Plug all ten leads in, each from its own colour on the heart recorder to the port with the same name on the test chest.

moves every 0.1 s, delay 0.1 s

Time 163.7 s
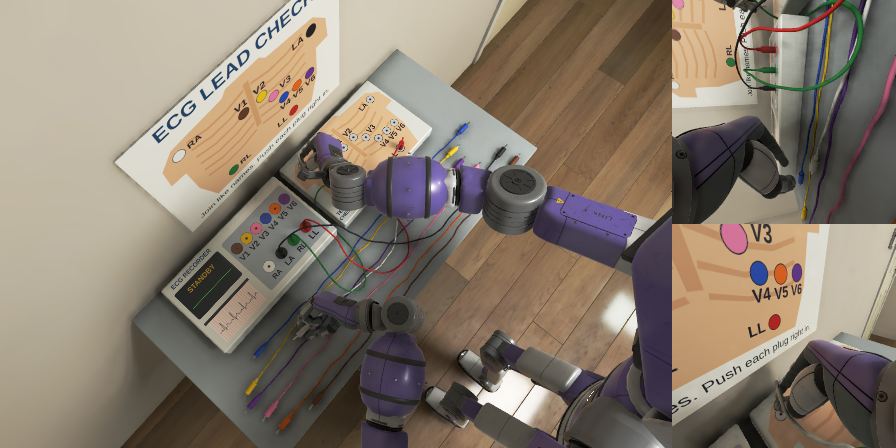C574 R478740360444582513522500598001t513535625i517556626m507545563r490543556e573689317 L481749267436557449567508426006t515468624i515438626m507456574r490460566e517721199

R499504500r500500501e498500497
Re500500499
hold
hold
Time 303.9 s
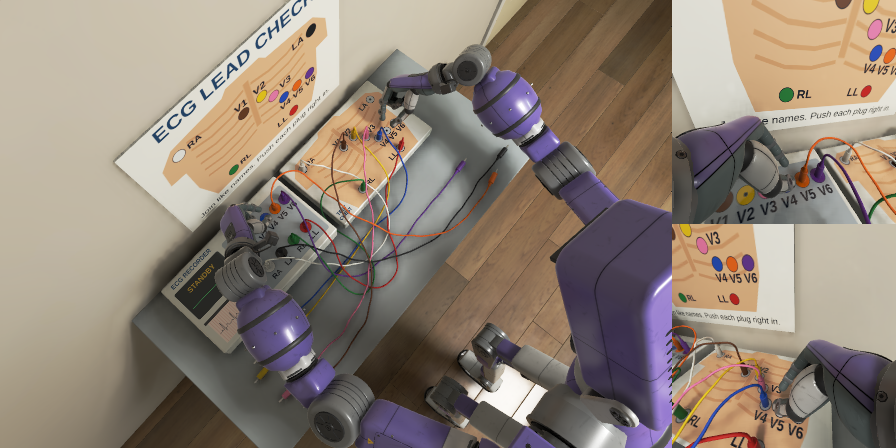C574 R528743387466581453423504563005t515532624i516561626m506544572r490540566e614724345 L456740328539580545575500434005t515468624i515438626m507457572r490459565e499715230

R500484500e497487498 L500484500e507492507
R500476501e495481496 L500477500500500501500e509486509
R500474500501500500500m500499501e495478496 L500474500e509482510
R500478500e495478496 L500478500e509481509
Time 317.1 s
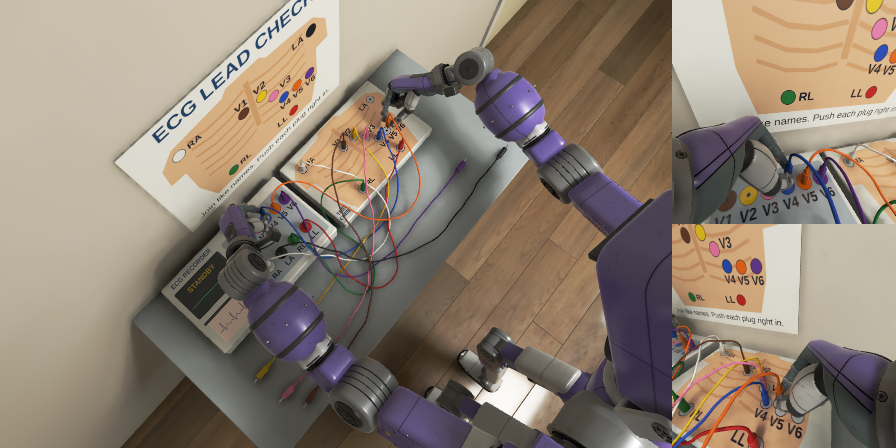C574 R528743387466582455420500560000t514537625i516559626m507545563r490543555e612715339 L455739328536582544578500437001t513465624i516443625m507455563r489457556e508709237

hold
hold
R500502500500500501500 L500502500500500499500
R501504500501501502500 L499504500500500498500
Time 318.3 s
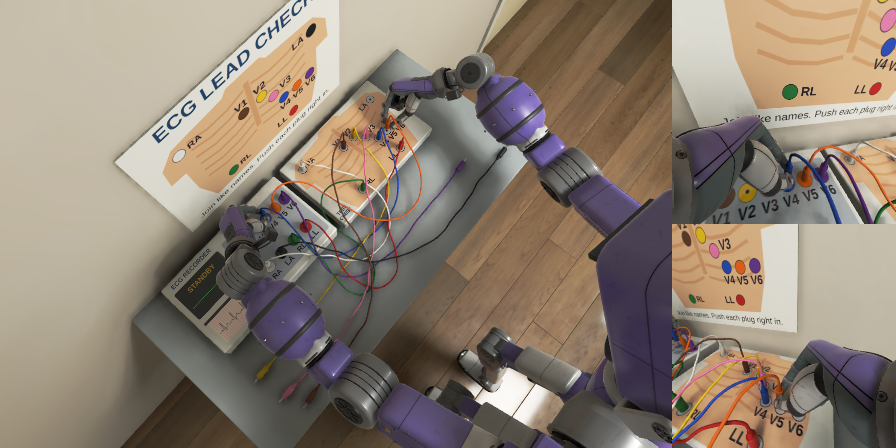C574 R528745387462581455421496561000t514537625i516559626m507545563r490543555e613717338 L455742328539581544578497437001t513465624i516443625m507455563r489457556e508707239

R500502500 L500502500500500499500
R500503500 L500504500
R501504500 L500505500
R501505500 L500506500
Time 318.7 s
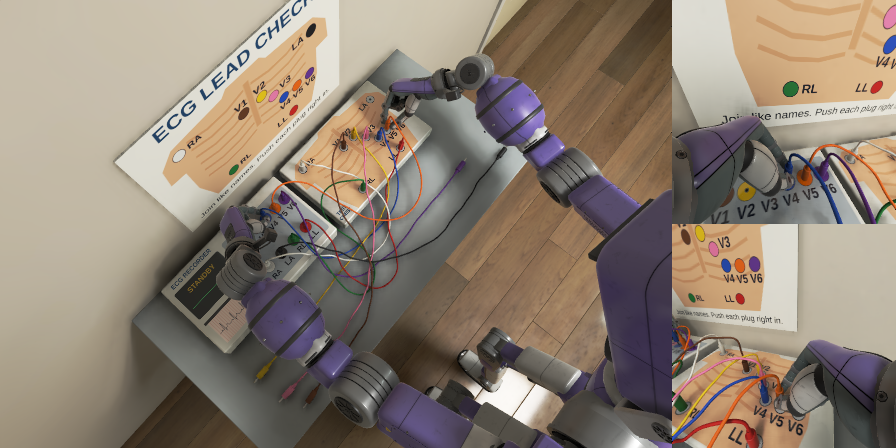C574 R528746387462581455420496561000t514537625i516559626m507545563r490543555e613717338 L455743328540581544577496437001t513465624i516443625m507455563r489457556e508707239

R501506500 L500506499
R500506499 L500506499t502489497i501509497
R500506499t501512496i503487495 L500506500t502487496i502511496
R500506500t501514495i503485494 L501506500t502485496i502513496
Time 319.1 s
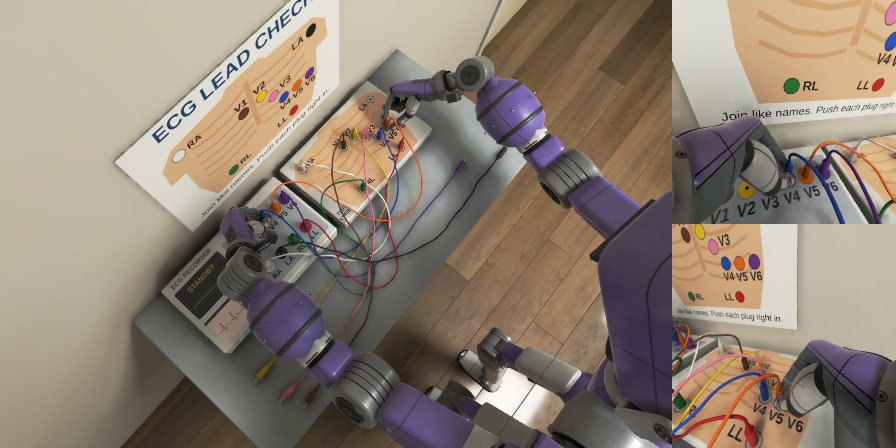C574 R529747386462581455421496561000t514537625i516559626m507545563r490543555e613717338 L455744328539581544578497437001t514465624i516443625m507455563r489457556e508707239

Rt501516494i503484494 Lt502484495i503515495
Rt501518493i502483493 Lt502482494i503517494
Rt502520492i502481492 L500503500t502481493i503519492
Rt502521492i502480492
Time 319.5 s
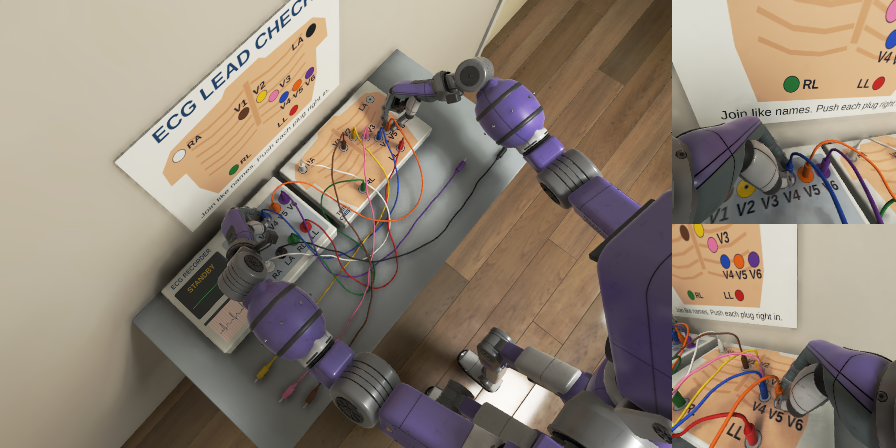C574 R529748387462581455421496561000t514537624i517558626m507545563r490543555e613717338 L455745328539581544578497437000t515464624i517443626m507455563r489457556e508707239

Li503519492
Rt503524490i504477490 Lt503477491i504522490
R500503500t504529487i506472486 L501504500t503472488i505527487
R500504500t504530486i506471485 L501505500t503471487i505528486
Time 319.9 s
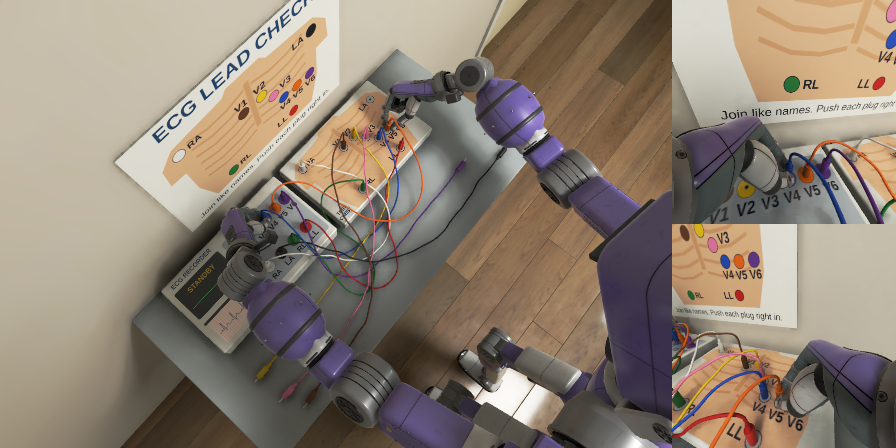C574 R529748387462581455421496561000t514537624i517558626m507545563r490543555e613717338 L455745328539581544578497437000t514464624i517444626m507455563r489457556e508707239

R500504500 Lt504471487
L500505500
R500505500 L500506500
hold
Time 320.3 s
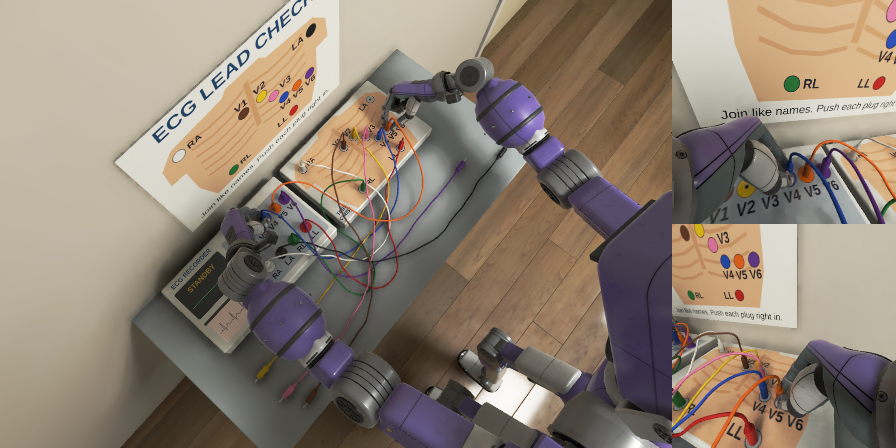C574 R529748387462581455421496561000t513538624i516557625m507545563r490543555e613717338 L455745328539581544578497437000t514464624i517444625m507455563r489457556e508707240

R500507500 L501508499
R500510500 L501510499
R501512499 L501512499
R501514499 L501514499
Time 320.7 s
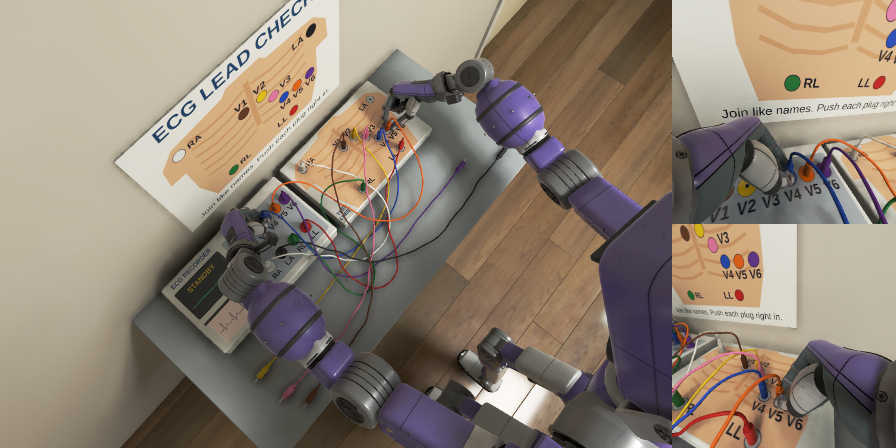C574 R529748387461580455421495561000t514538624i516557625m507545563r490543555e613717338 L455745327539581545578498437000t515464624i517444625m507455563r489457556e509707239

R501515499 L501515499
R500515499 L501515500
R500515499
Rt504526488 L502511500
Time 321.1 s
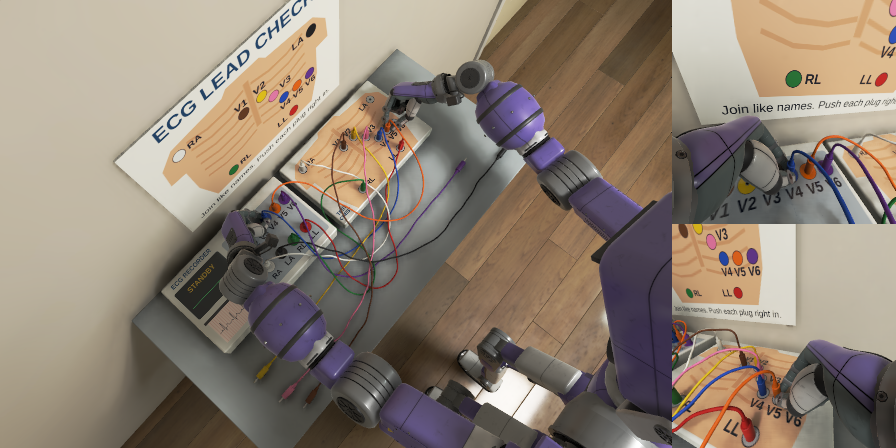C574 R530751388461581456421495561000t513547621i516554624m507545563r490543555e613718337 L455747327539580545578498437000t517464624i517444625m507455563r489457556e509708240

Rt506516492i505476488 Lt500472487
Rt506511495i504481491r500500501
Rt504494504i499505501m500499511r500497511
Ri499504501
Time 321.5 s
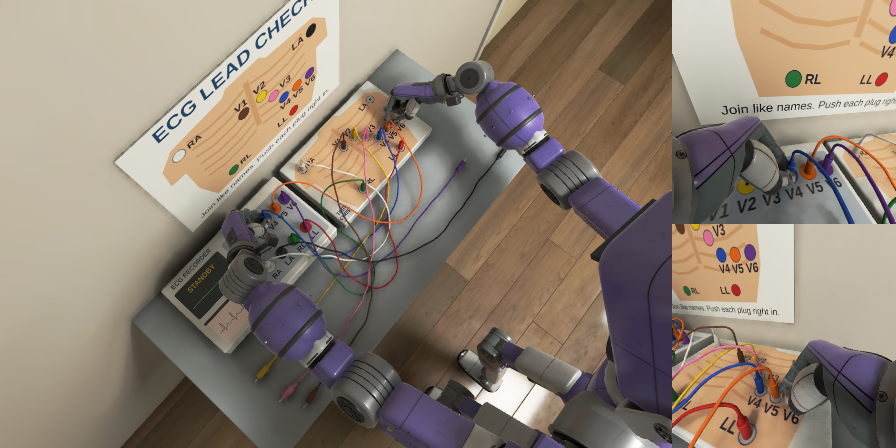C574 R530751388461581456421495561000t511549620i516554624m507545563r490543556e613718337 L455747327539580545578498437000t517464624i517444625m507455563r489457556e509708239

Rt504494503i500498500
Rt504497501i501492498m499500501r500500501
R499501501500500500500t504498501i502491498m500500498r500501498 L499501501500500500500
hold
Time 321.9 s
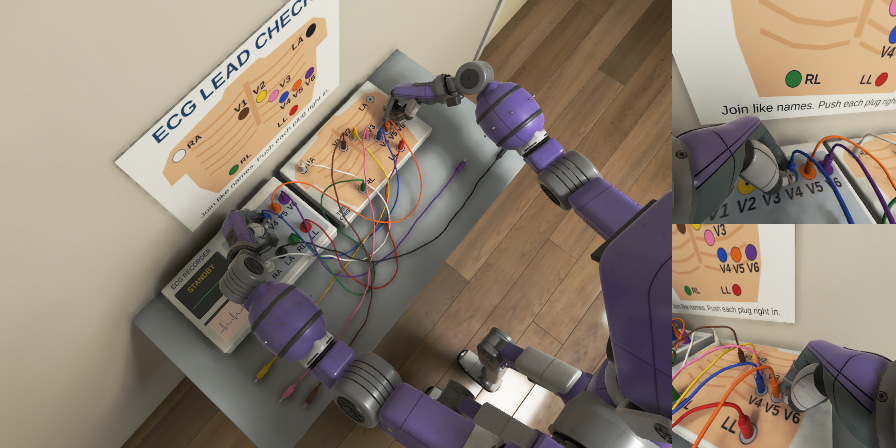C574 R530751387461581456421496561000t512548621i516558626m506543573r490540566e613718337 L455747327539580545578498437000t517464624i517444625m507455563r489457556e509708240

Rm500500498r500501498
Ri500493497
Rt503501500r500500499
Rt503500500i501493498 Lt500471487i505527486
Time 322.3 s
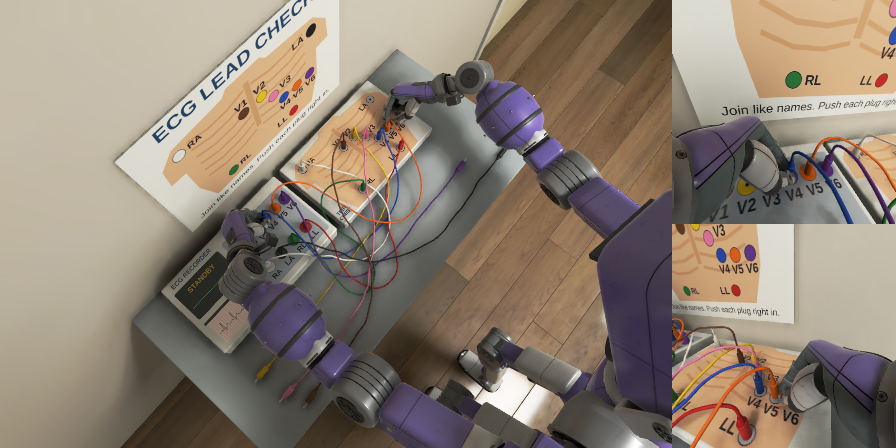C574 R530751388461581456421495561000t513546622i516556625m506543571r490541563e613718337 L455747327539580545578498437000t516464624i517445625m507455563r489457556e509708239

R499501499t503496501i501497499m500500501r500499500
R499500499499500499500t503489502i500502500m500500502r500499502
R499498499t502486502i499505500r500499503
R499497499500499499500t502488502i499506500m500500502
R500497500500499498500i499505500m500500502
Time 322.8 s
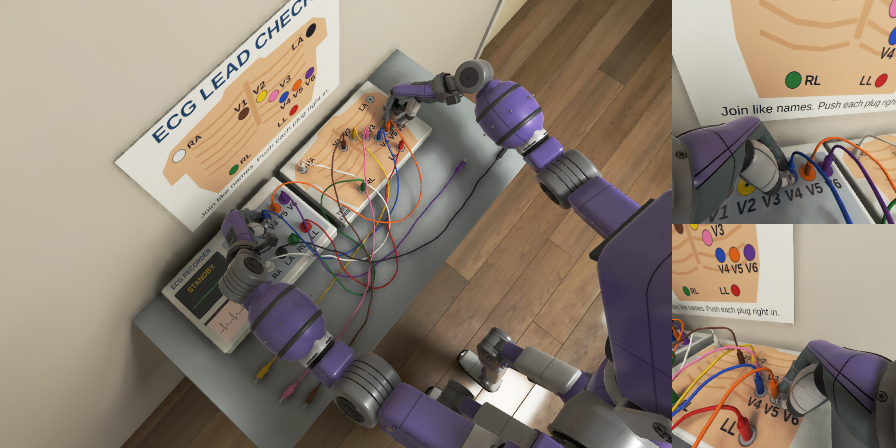C574 R529751388462581455421496561000t515537624i516558625m506544573r490540565e613717338 L455747328539580545578498437000t515464624i516445625m507455563r489457556e509708239

R500497501t500498500i499502500
R499496501499500499500
R498496500499500498500
R497497498
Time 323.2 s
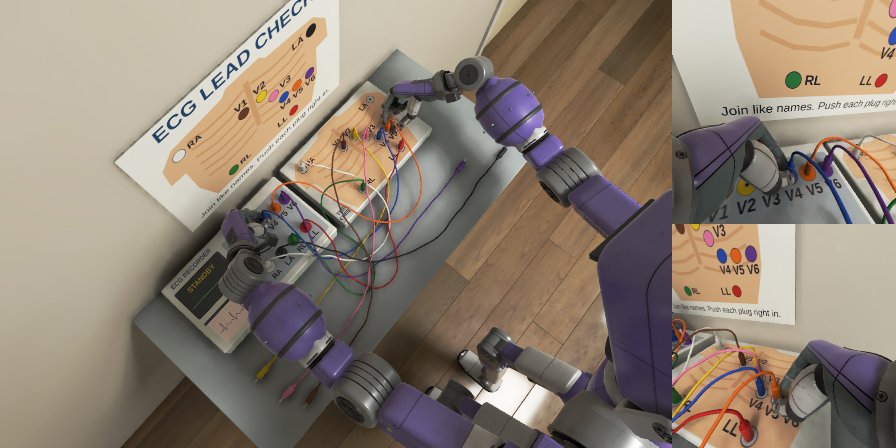C574 R529749387464581454420498561006t515531624i515562625m506544574r490540566e613716338 L455747328539580545578498437000t515464624i516445625m507455563r489457556e509708239

R496498497500500499500
R497500497500500499500 Lt499471487
R497501498
hold
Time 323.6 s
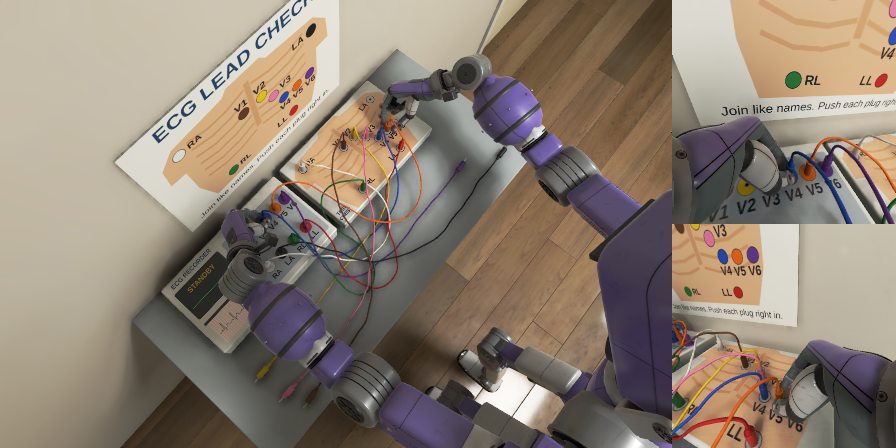C574 R528748387465582454420500561006t515531624i515562625m506544574r490540566e612716338 L455747328539580545578498437000t515464624i516445625m507455563r489457556e509708239

hold
R500501500
Lt508480491
hold
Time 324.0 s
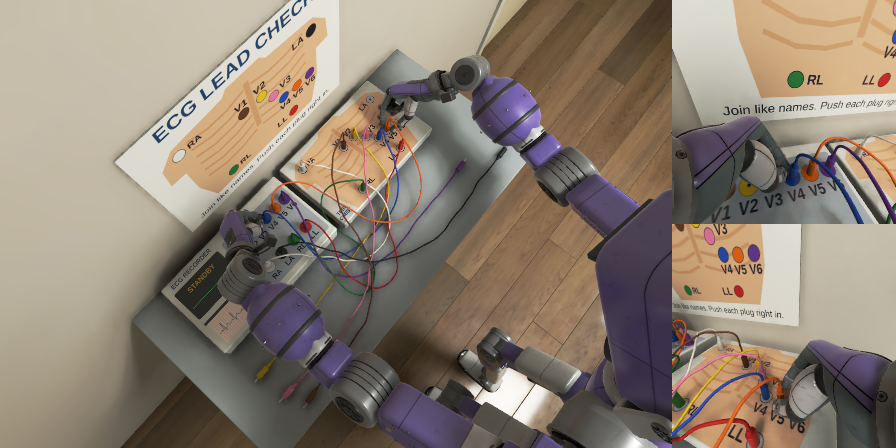C574 R528748386465582454420500560006t515531624i515562625m506544574r490540566e612716338 L454747327539580545578498437000t508452619i517450623m507455563r489457556e509708239

Lt507510506i498492502m499501512r501503510
Lt507508506i499492503
L503501500i499494502
Lt507502501i500504499m500500501r500500502
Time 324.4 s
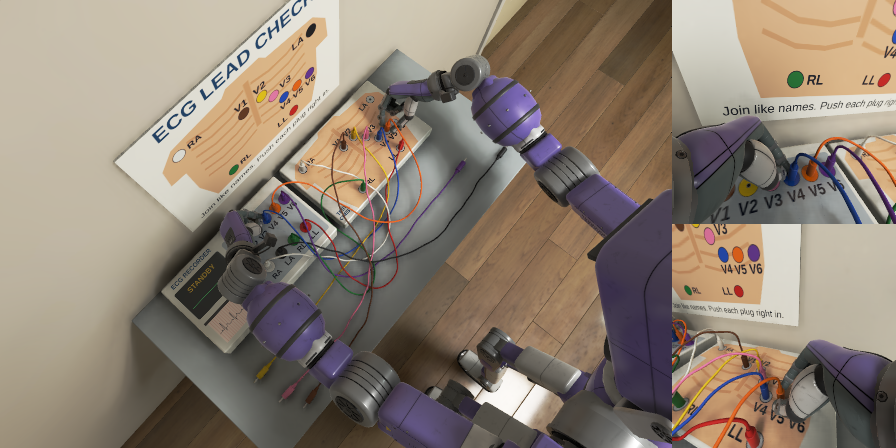C574 R528748386465582454420500561006t515531624i515562625m506544574r490540566e612716338 L454747327539580545578498437000t508453621i517447624m506457572r490460563e509708239

Lt506499499i501509497m500500498r500499499
L500500500500500500500t506497499i501510497m500500497r500500498
Lm500500497r500500497
Lm500500497r500500497
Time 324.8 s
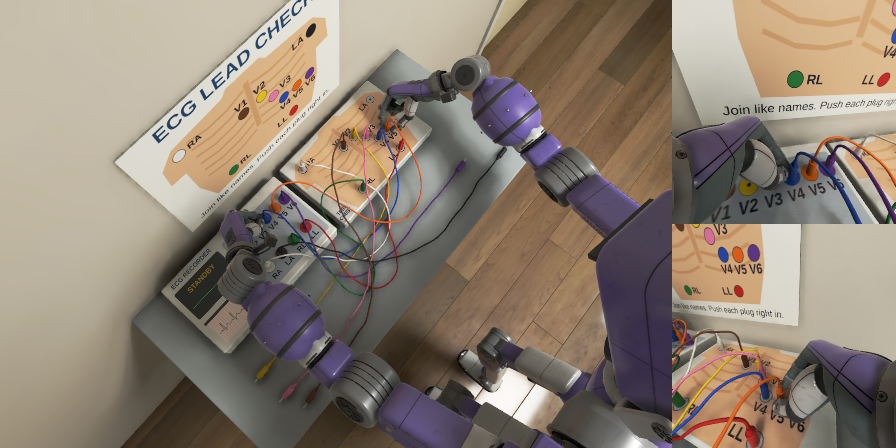C574 R528748386465582454420500561006t515531624i515562625m506544574r490540566e612716338 L454747327538581545578498437000t510454622i516447625m506456572r490460564e509708239

hold
Lr500499499
Rt500502500i500498500 Li501508497
R500499500t500505500i500496500
R501499501i500495500
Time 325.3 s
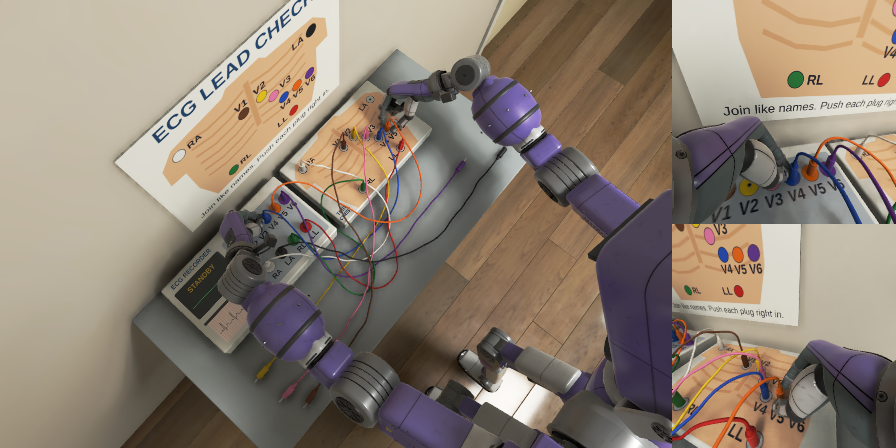C574 R528748386465582454420500561005t515532624i515561625m506544574r490540566e612716338 L454747327538581545578498437000t510454622i516447625m506456569r490459561e509708239

R501499501t500505500i500495500 Lt506498500i501506498
Rt501504499i501496499
Rt502515495i503486495m500500497r500501498
Rt503525489i505476488r500500497 Lr500500501
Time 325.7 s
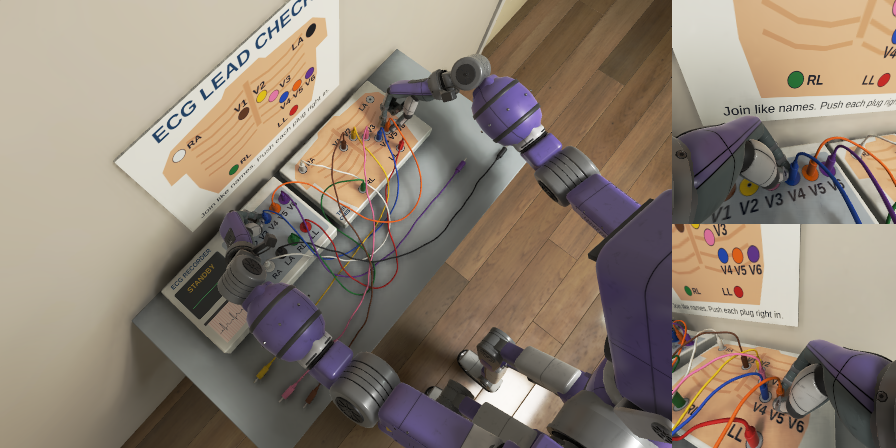C574 R528748386465582454420500561001t515535625i516558626m506544574r490540566e612716338 L454747327538581545578498437000t510455622i517447625m506456569r490459561e509708239

Rt503528487i505473486m500500497r500500497 Lm500500501
Rt503529487i505472486m500500497r500500497
Rm500500497r500500497
R500501500m500500497r500500497
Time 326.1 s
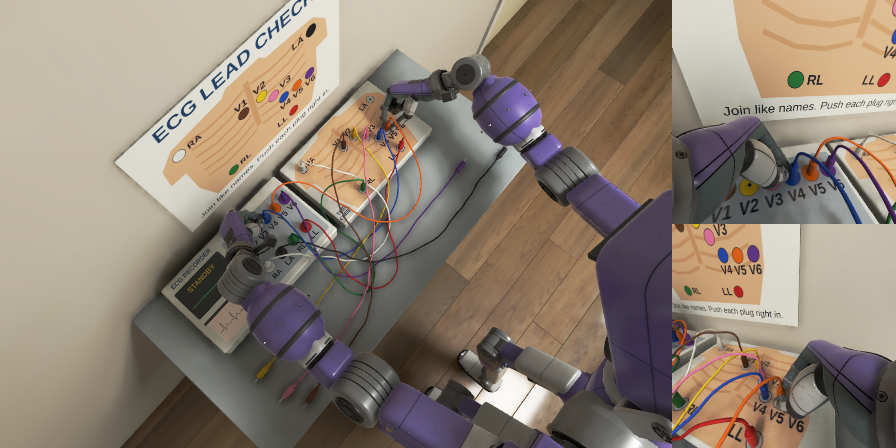C574 R528748386465582454420500561000t515536624i516557625m506544570r490540562e612716338 L454747327538581545578498437000t510455622i517447625m506456570r490459562e509708239

R501503500t504529487m500500497r500500497
R501504500499500501500
R501506501m500500497r500501497
R501507500
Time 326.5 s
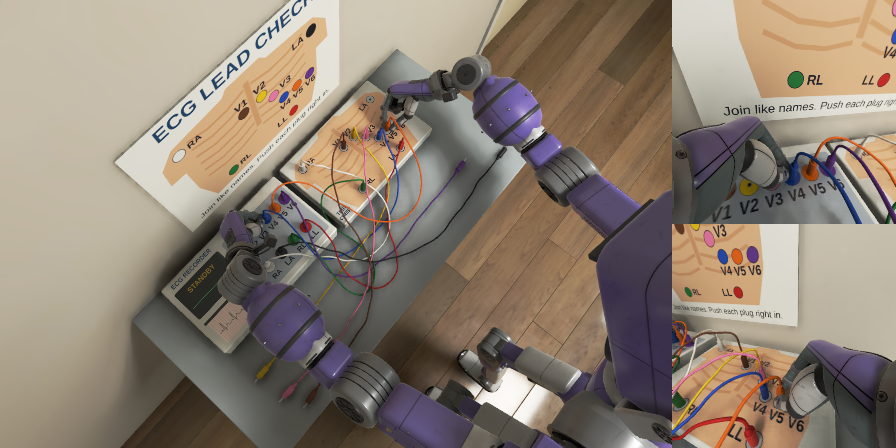C574 R528748387464581454420500561000t515536624i516557625m506544567r490540559e612716338 L454747327538581545578498437000t510455623i517447625m506456570r490459562e509708239

R501509500m500500497
R501512500t503528487r500501499
R501514499
R502515499t501528487m500501498r500502499
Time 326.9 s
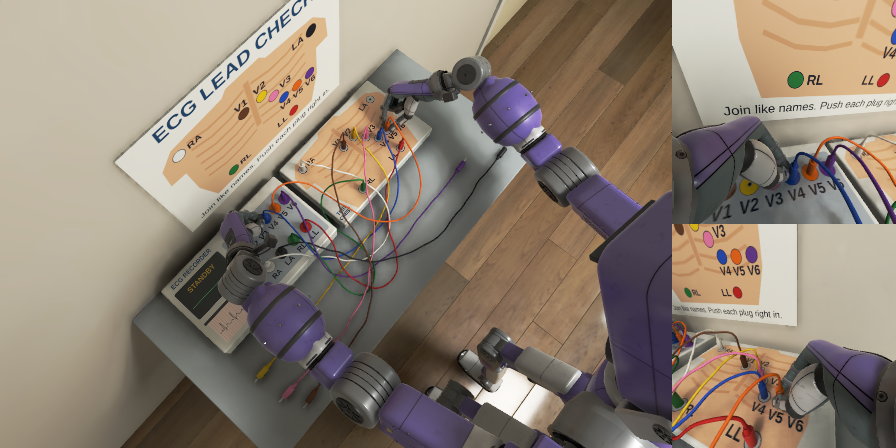C574 R528749387463581454421499561000t518537624i517557625m507544564r490542556e612716338 L454747327538581545578498437000t510455623i517447625m506456570r490459562e509708239

R502515499
hold
R501514498
hold
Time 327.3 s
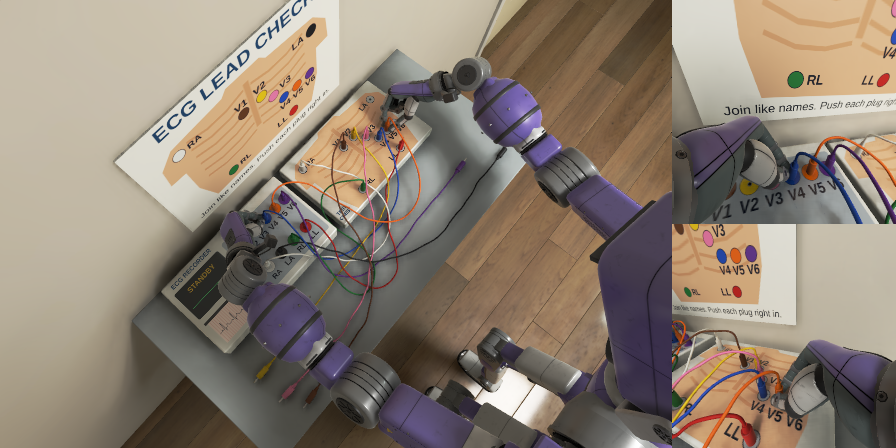C574 R528749387463581454421498561000t520537624i517557625m507545562r490543555e612716338 L454747327538580545578498437000t510455623i517447625m506456570r490459562e509708239

hold
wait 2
R501514498
R502514498
hold
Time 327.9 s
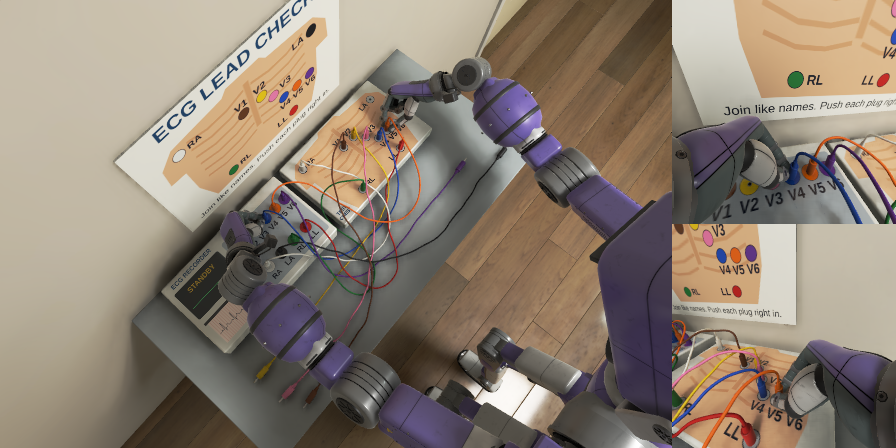C574 R528750387463581454421498561000t520537624i516557625m507545562r490543555e612716338 L454747327538580545578498437000t510455623i517447625m506456570r490459562e509708239

hold
R501514498
hold
hold
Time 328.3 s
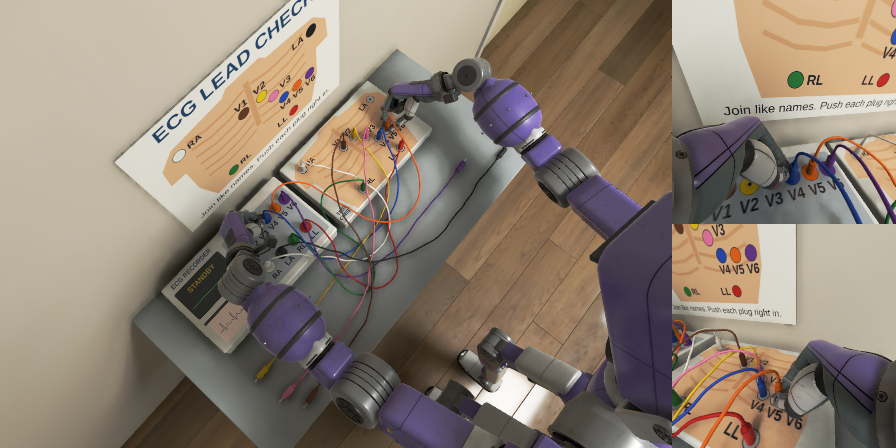C574 R528750387463581454421498561000t521537624i516557625m507545562r490543555e612716338 L454747327538580545578498437000t510455623i517447625m506456570r490459562e509708239

R501515498
hold
hold
R501511498
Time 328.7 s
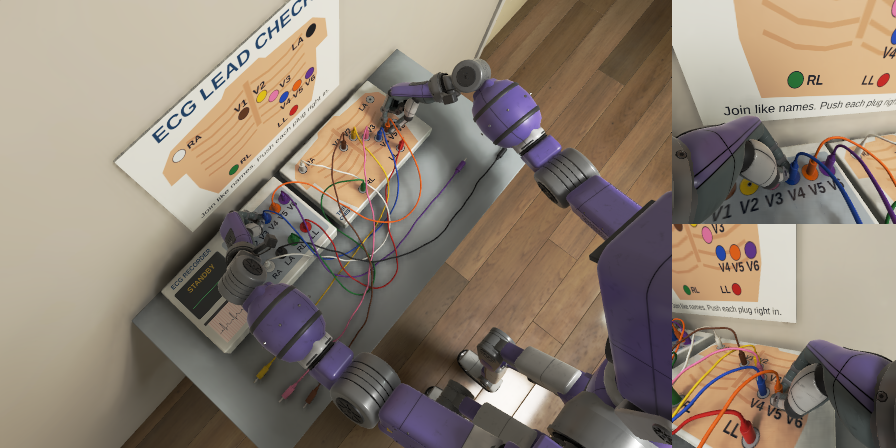C574 R528751387463581454421498561000t521537624i516557625m507545562r490543555e612716338 L454747327538581545578498437000t510455623i517447625m506456570r490459562e509708239

hold
R501510498t498521492i503479491
R500504499t499507498i501492498 Lt505501500i500503498m500500501r500501501
R499498500t500499500i498500500 L501500500t505508502i499496500m500500502r500501503
R499497500i495501499 Lt505512502i499492501m500500503r500501503
R500498501t500499499i498502499 L499499499t505512502i499492501r500500503
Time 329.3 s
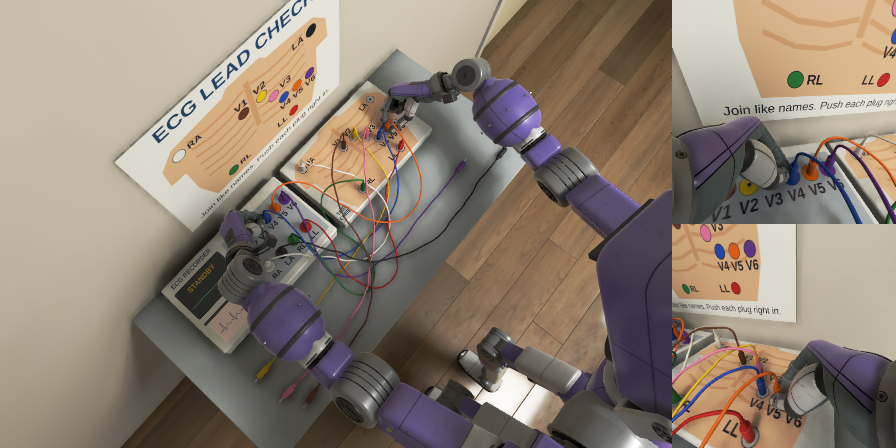C574 R529750387464581454420500561001t521535624i518558626m507545562r490543555e612716338 L454747327538581545578498437000t511457623i516446625m506456571r490460563e509708239

R503496504 L497496497t503510501m500500502
R505493507 L494493494t501504500
R508489509501500499500 L492490489499500501500t500501500
R511485509502500498500t498499500i500501500m500499504r500498504 L492486484498500502500t500499500
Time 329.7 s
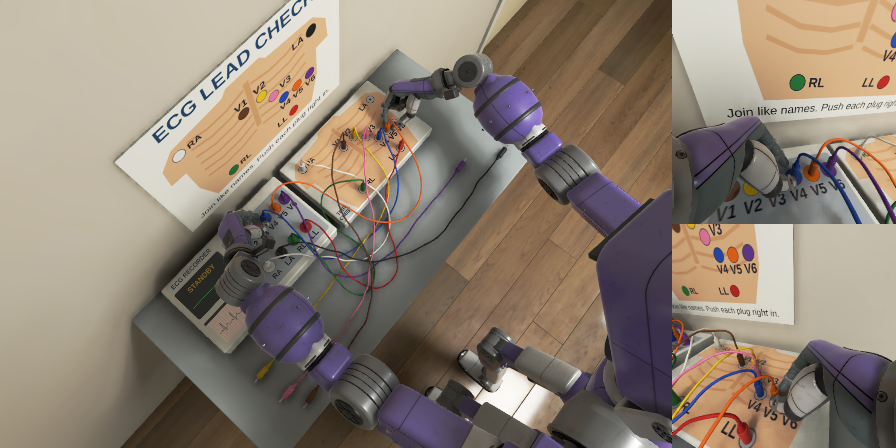C574 R530749389465581454420500561003t521534623i516560625m507545562r490543555e612715339 L453745326538581545578498437007t515470625i516439626m506456574r490460566e508708238

R513484504505500496500t496498501r500497506 L497486478495500504500
R514484497509500494500t496498501i500501501m500499508r500498507 L502486472492500507500t500499500
R515485490512501491500t496499501m500500504r500499506 L507487468489500510500
R516485485514501489500r500500504 L511488465487501513500
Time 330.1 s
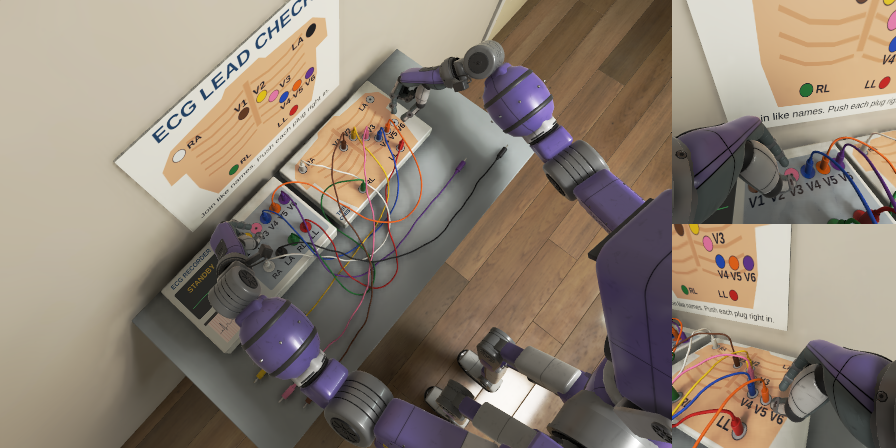C574 R535742391469587461421499561005t518532624i516561625m507544567r490541561e617714341 L451739316533586539578499438006t515469625i515438626m506456574r490460566e506711230

R515485484515501489500i499500500m500500502r500500503 L512488464486501513500
R515485484515500489500 L512489464486501513500
R515485484515500489500 L511489464486501512500
R515486485515500489500m500500502 L511489464486500512500
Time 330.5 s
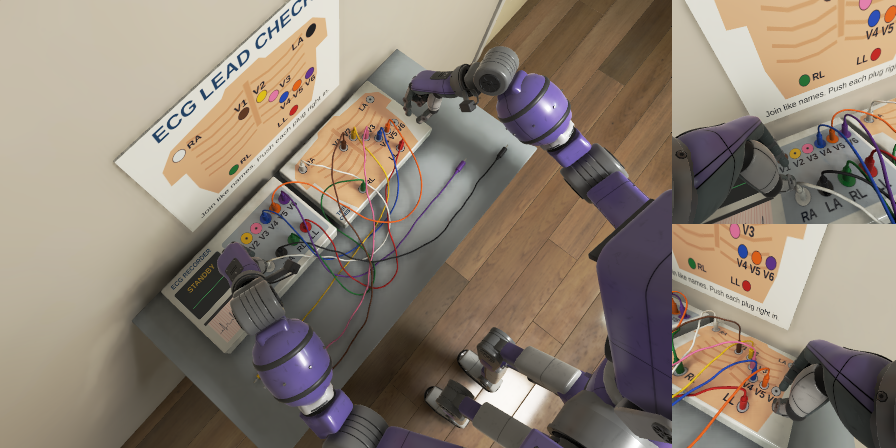C574 R543735385484597482421498562005t515532625i515562626m507544571r490540566e627717341 L455734300514597521578502437006t515468625i515438626m506456574r490460566e505716216

R516489485515501489500 L512492463485500513500
R516493485515501489500m499500502 L512496463485501513500
R515501484515500489500m499500502 L511502464486501513500
R515507484515500488500 L511508463485500513500
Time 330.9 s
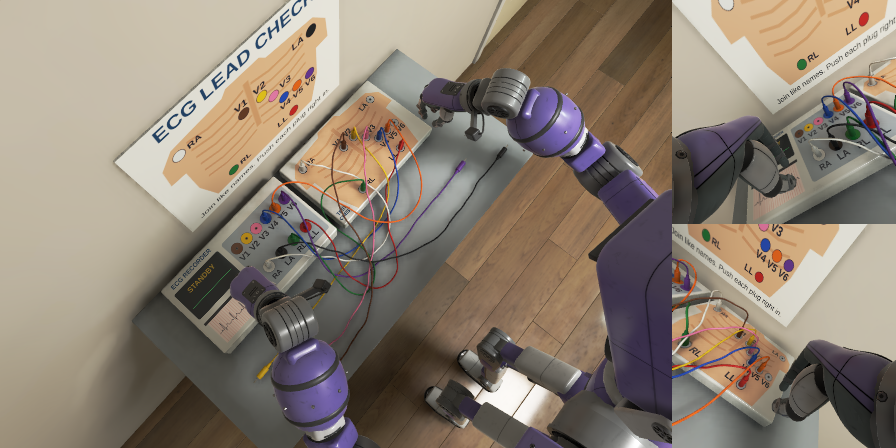C574 R550731379500600506422496562005t515532625i515562626m507543573r490540566e633716341 L460730283494600500577504436006t515468625i515438626m506456574r490460566e504716204

R516511484515501488500m500500501 L512512463485500513500
R516512485515501489500 L511513464486500513500
R515513485515501489500 L511513464486500512500
R515514485515501488500 L512513463485500512500
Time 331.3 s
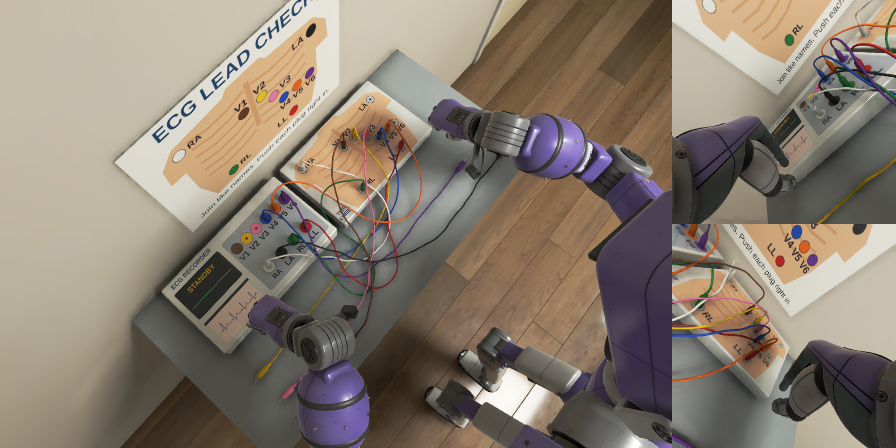C574 R558734373517594529422495562005t515532625i515562626m506543574r490540566e638718340 L464734266474594480576507435006t515468625i515438626m506456574r490460566e506717190

R516514485515501488500 L511514464486501513500e505493471
R516514485515501489500 L511515463486501513500
R516514485515501489500 L511514464486500513500
R515515486515501488500 L511515466485499513500
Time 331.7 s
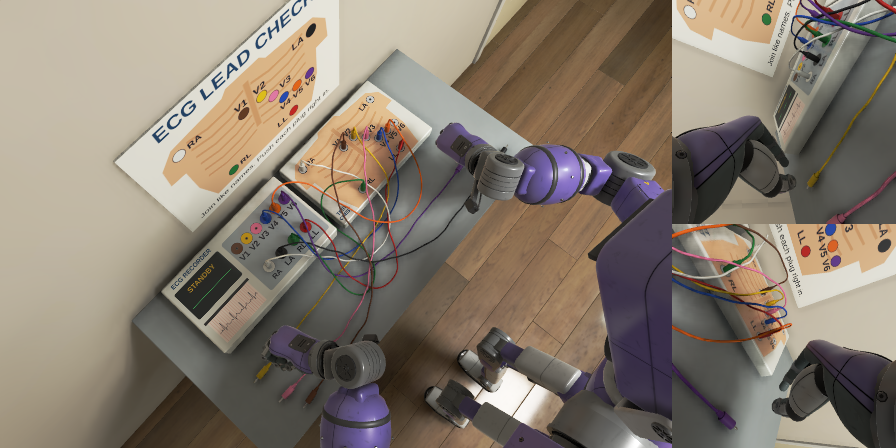C574 R565740367532581549422493562005t515532625i515562626m506543574r490540566e641720338 L468740249456581461574508433006t515468625i515438626m506456574r490460566e508714177

R510517490514501489500 L508517475486500512500
R506519493513501490500 L505519483488500511500
R503515496509500493500 L503515492492500508500
R501510498505500496500 L502510498495500504500
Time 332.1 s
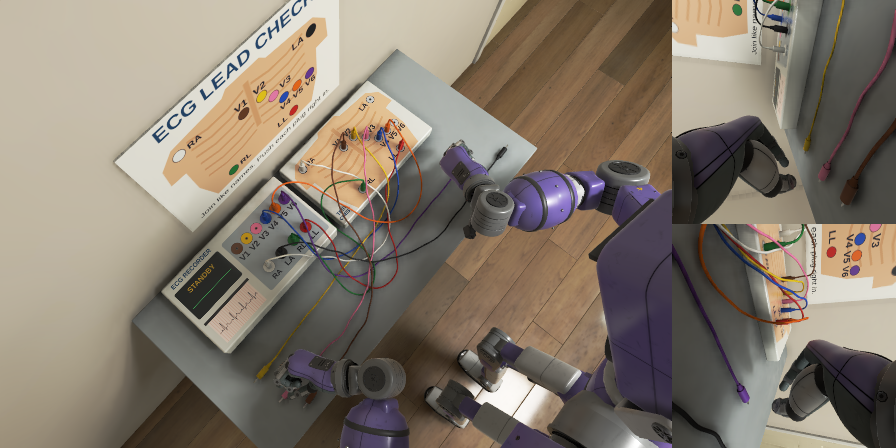C574 R571746363544562564422492562005t515532625i515562626m506543574r490540566e641724335 L472746237443562447572508431006t515468625i515438626m506456574r490460566e512715171

R500506500502500498500 L501506500497500502500
R500502500
hold
R500500500500500500500
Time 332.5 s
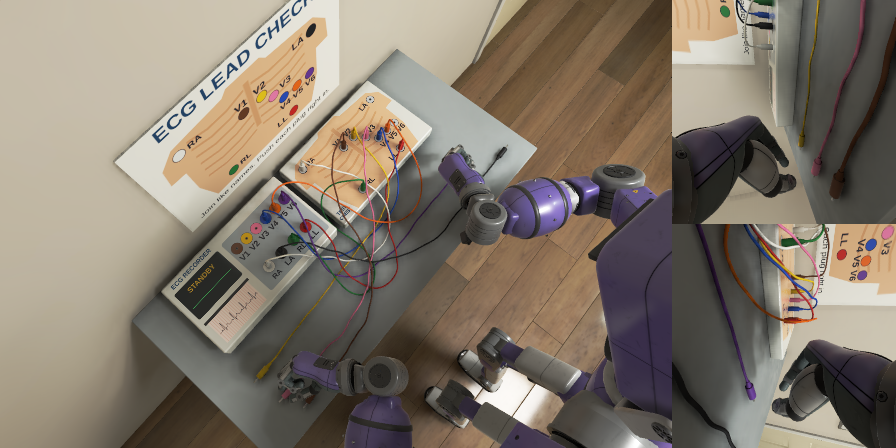C574 R571749363547557567421492561005t515532625i515562626m506543574r490540566e640725334 L472749237440557444572508431006t515468625i515438626m506456574r490460566e513717172

hold
hold
R500504500 L499503500
R500509500 L499508500
R501513501e501501499 L499513500
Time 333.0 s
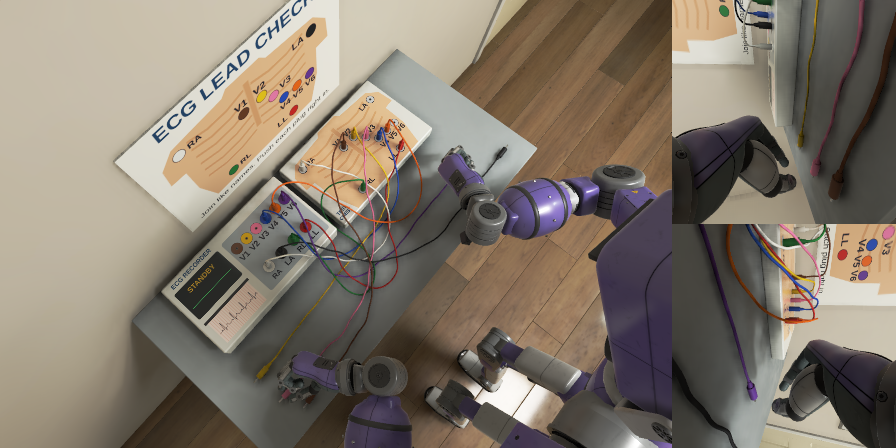C574 R571750363547557567421492561005t515532625i515562626m506543574r490540566e641725334 L472750237440557444572508431006t515468625i515438626m506456574r490460566e513717172

R501516501e501501499 L499516499500499500500
R500517501 L499516499
R500515500 L500514500
R500513500 L500513500
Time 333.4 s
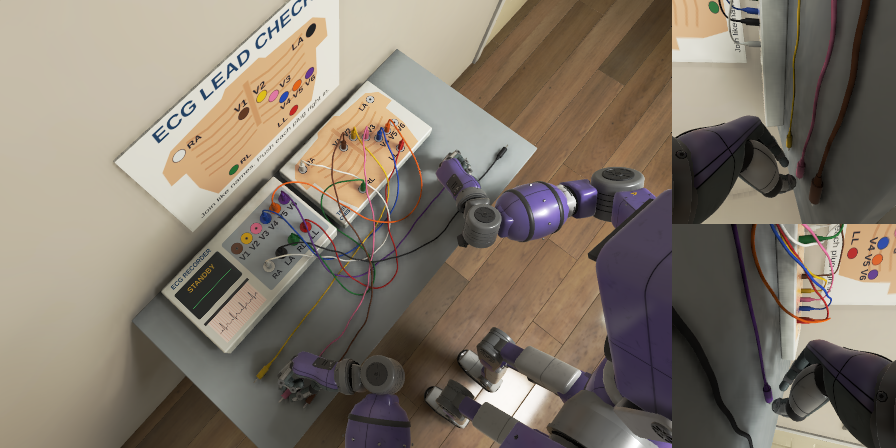C574 R571757363547557567421492561005t515532625i515562626m506543574r490540566e641726333 L471756236441557443573508432006t515468625i515438626m506456574r490460566e514719172

R500511500 L500511500
R500508500 L500508500
R500505500 L500505500
hold
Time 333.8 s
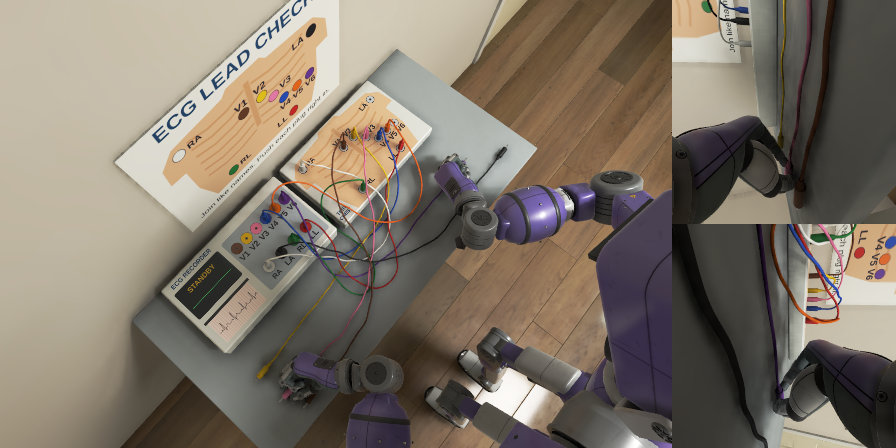C574 R571761363547557567421492561005t513532624i515562626m506543574r490540566e641728331 L471760236441557443573508432005t514468624i515438626m506456574r490460566e516721173

hold
Rt503499500
Rt504499500 Lt503501500
Rt503503500i500496500 Lt502497500i500504500
Rt503504501i501494500 Lt502495500i501506500
Rt503505500i501493499 Li501507500
Rt502506500i501492500 Li500504500
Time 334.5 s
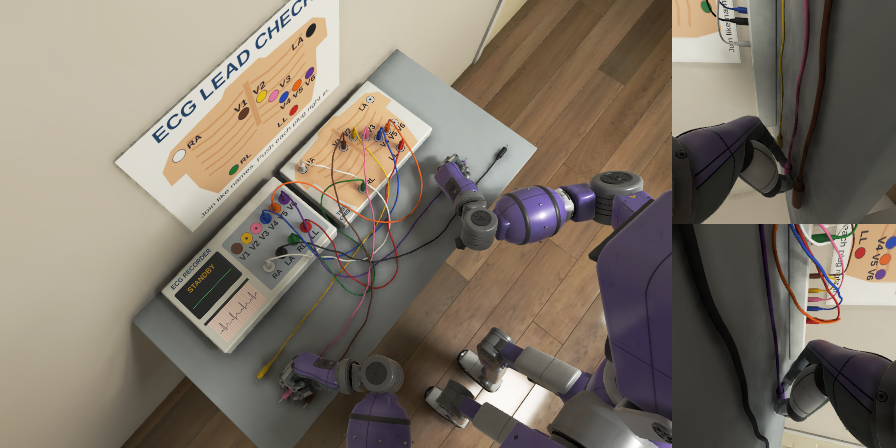C574 R571761363547557567421492561003t513533625i516559626m506543574r490540566e641728331 L472761236441557443573508432003t513467624i516441626m506456574r490460566e516721173

Rt503505498i501494498 Lt502495499i501506498r500500499
Rt503509497i502491497m500500498r500500498 Lt503491497i502510496m500500497r500500497
Rt503514495i502487494m500500497r500500497 Lt503487496i502513495
Rt503513496i502487495m500500497 Lm500500497r500500497
